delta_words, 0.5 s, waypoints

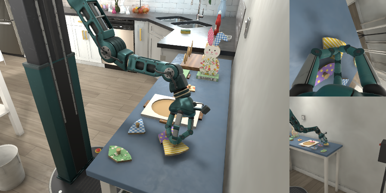R 109 483 523, -25 73 -64, -94 -35 -2, 2, tips 0 -6 148, 10 6 151, -8 5 150. Base. Camera 536, 0 51 86, 100 -1 0

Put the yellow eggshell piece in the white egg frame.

R right 15 up 27 away 106 ccw 45 open 25t500519487i466481468m531483473 B500500500
